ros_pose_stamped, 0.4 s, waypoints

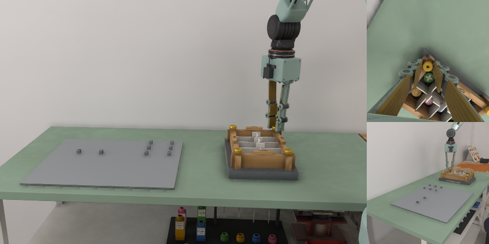R 566 -333 103, 1 0 -100, -92 39 -1, 32. Base. Camera -93 950 530, 62 -73 -29, -76 -65 0
pose: {position: {x: 0.5659, y: -0.3328, z: 0.1027}, orientation: {x: -0.552, y: 0.834, z: -0.001, w: 0.003}}
gripper: {position: 0.0316}
base: {forward: 0.0000, left: 0.0000, turn_left: 0.000}

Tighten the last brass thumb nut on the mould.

pose: {position: {x: 0.5659, y: -0.3328, z: 0.1026}, orientation: {x: -0.521, y: 0.853, z: -0.001, w: 0.003}}
gripper: {position: 0.0000}
